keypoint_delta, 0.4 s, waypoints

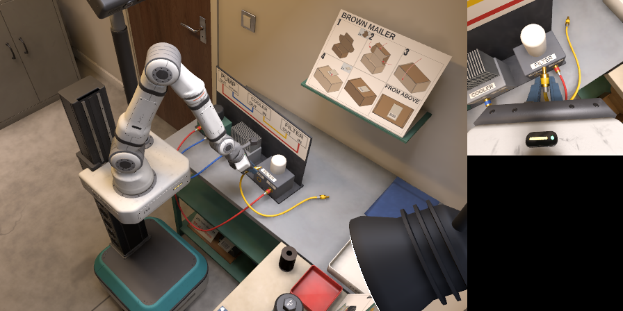R 104 1209 1011, 54 82 18, 32 0 -95, 16. Base. Camera 1374, 2 75 67, 100 -2 0

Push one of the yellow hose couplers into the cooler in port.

R500500500505500485495500515 B442500497
